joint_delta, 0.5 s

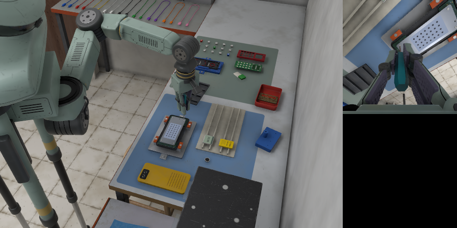R joints -78 109 81 120 69 89 26, 617 101 104, 0 0 -100, -94 -35 0, 12. Torso joints 605. Base. Camera 399 -782 926, 14 71 -69, 98 -19 -1

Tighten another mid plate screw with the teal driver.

R497509511503496484109488
